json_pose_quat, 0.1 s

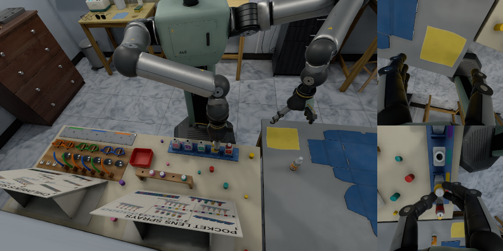R 494 70 860, -5 1 -100, -99 13 5, 10, tips 0 -15 144, 23 13 146, 0 13 145, -23 77 145. L 418 393 890, -1 0 -100, 4 -100 0, 126, tips 0 76 145, 23 -74 147, 0 -74 147, -23 -74 147. Base. Camera 916 24 1557, -60 -9 -79, 1 99 -12
{"right": {"position": [0.494, 0.070, 0.860], "rotation": [0.016, 0.658, -0.752, -0.019], "gripper": 0.010, "thumb": [0.000, -0.015, 0.144], "index": [0.023, 0.013, 0.146], "middle": [0.000, 0.013, 0.145], "ring": [-0.023, 0.077, 0.145]}, "left": {"position": [0.418, 0.393, 0.890], "rotation": [0.002, -1.000, -0.022, 0.003], "gripper": 0.126, "thumb": [0.000, 0.076, 0.145], "index": [0.023, -0.074, 0.147], "middle": [0.000, -0.074, 0.147], "ring": [-0.023, -0.074, 0.147]}, "base": [0.000, 0.000, 0.000]}

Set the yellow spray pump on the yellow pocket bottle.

{"right": {"position": [0.499, 0.068, 0.859], "rotation": [0.012, 0.449, -0.893, -0.022], "gripper": 0.000, "thumb": [0.000, -0.007, 0.142], "index": [0.023, 0.006, 0.143], "middle": [0.000, 0.009, 0.144], "ring": [-0.023, 0.078, 0.145]}, "left": {"position": [0.419, 0.393, 0.890]}}
